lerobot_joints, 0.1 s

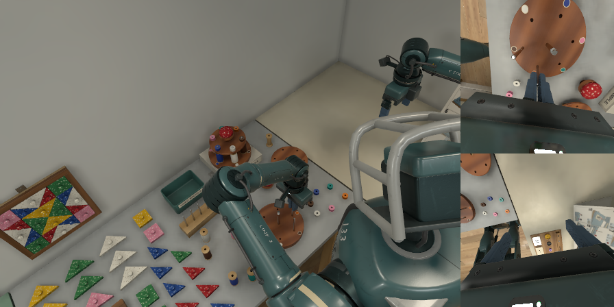R joints 31 103 -10 119 -70 103 -153, 301 -419 304, 0 0 -100, 0 -100 0, 110. L joints 110 -5 -125 97 -71 53 -1, 368 -57 84, 1 0 -100, 100 0 1, 5. Torso joints 378. Base. Camera -31 387 1089, 55 -33 -77, -63 -77 -12
{"right_j1.pos": 31.2, "right_j2.pos": 102.5, "right_j3.pos": -10.4, "right_j4.pos": 118.8, "right_j5.pos": -69.9, "right_j6.pos": 103.0, "right_j7.pos": -153.5, "right_grip.pos": 100, "left_j1.pos": 109.6, "left_j2.pos": -4.6, "left_j3.pos": -124.8, "left_j4.pos": 97.0, "left_j5.pos": -71.2, "left_j6.pos": 53.3, "left_j7.pos": -0.8, "left_grip.pos": 4, "t1.pos": 377.8, "forward.pos": 0.0, "left.pos": 0.0, "turn_left.pos": 0.0}

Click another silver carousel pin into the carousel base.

{"right_j1.pos": 31.0, "right_j2.pos": 102.5, "right_j3.pos": -10.0, "right_j4.pos": 118.7, "right_j5.pos": -69.8, "right_j6.pos": 103.2, "right_j7.pos": -153.4, "right_grip.pos": 100, "left_j1.pos": 109.7, "left_j2.pos": -4.3, "left_j3.pos": -124.9, "left_j4.pos": 97.4, "left_j5.pos": -71.4, "left_j6.pos": 53.2, "left_j7.pos": -0.6, "left_grip.pos": 20, "t1.pos": 377.1, "forward.pos": -0.2, "left.pos": 0.1, "turn_left.pos": 0.0}
